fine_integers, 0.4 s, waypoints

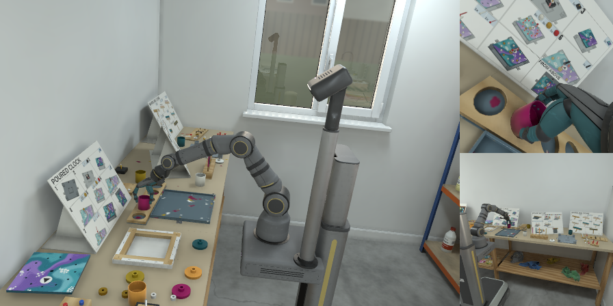R 609 -56 869, 0 6 -100, 99 -13 0, 44, tips 12 9 104, 18 66 105, 4 67 105. Base. Camera 222 1328 1625, 3 -94 -34, -99 -6 9
60897,-5579,86895,-23288,-20419,-694,4445,1170,948,10442,1751,6566,10541,365,6740,10548,0,0,0

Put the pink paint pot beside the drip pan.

60847,-5382,86587,-23252,-20415,-652,4670,1169,849,10442,1759,6709,10538,342,6883,10549,10,50,2
